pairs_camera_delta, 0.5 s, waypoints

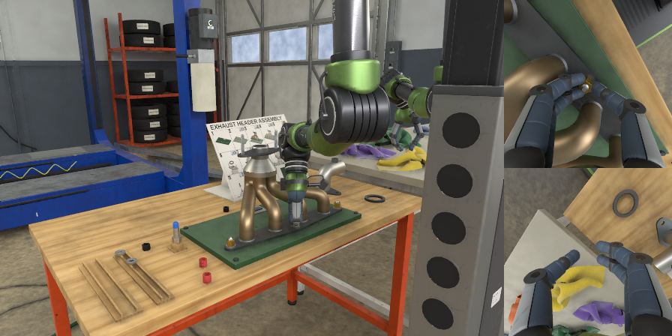R 550 -77 1338, 2 97 26, -100 1 3, 23, tips 0 -21 145, 12 19 146, -12 20 147. L 122 148 1040, 4 90 44, -7 44 -90, 7, tips 0 12 144, 12 -12 146, -12 -12 146. Base. Camera 453, -1 -97 -25

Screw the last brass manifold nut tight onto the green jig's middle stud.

R: position x=+0 y=+0 z=+0 rotation rx=+0.0 ry=+0.0 rz=+0.0 thumb thumb_x=+0 thumb_y=+0 thumb_z=-1 index index_x=+0 index_y=+0 index_z=+0 middle middle_x=+0 middle_y=+0 middle_z=+0 | L: position x=-3 y=-2 z=+2 rotation rx=+0.9 ry=+38.1 rz=+10.1 grip=-7 thumb thumb_x=+0 thumb_y=-27 thumb_z=-16 index index_x=+0 index_y=+21 index_z=-10 middle middle_x=+0 middle_y=+22 middle_z=-11 | base forward=+0 left=+0 turn_left=+0.0
